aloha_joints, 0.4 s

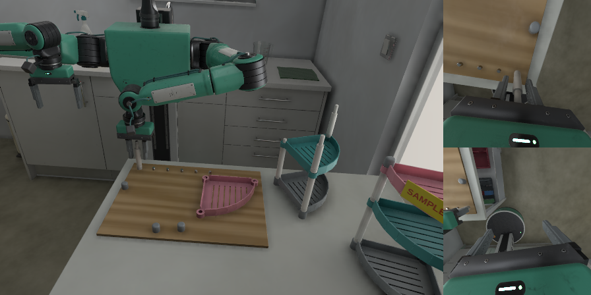R joints 111 59 -92 127 -71 97 -112, 434 -252 235, 0 0 -100, 0 -100 0, 110. L joints 98 16 -104 109 93 -76 84, 473 -17 66, 1 0 -100, -13 -99 0, 38. Torso joints 603. Base. Camera 1355 165 631, -85 10 -52, 9 99 5
[1.711, 0.287, -1.818, 1.904, 1.622, -1.329, 1.464, 0.34, 1.946, 1.037, -1.598, 2.210, -1.242, 1.692, -1.951, 1.00, 0.603, 0.000, 0.000, 0.000]

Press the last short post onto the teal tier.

[1.688, 0.284, -1.833, 1.899, 1.594, -1.314, 1.467, 0.35, 1.945, 1.038, -1.598, 2.210, -1.242, 1.691, -1.951, 1.00, 0.603, 0.000, 0.000, 0.000]
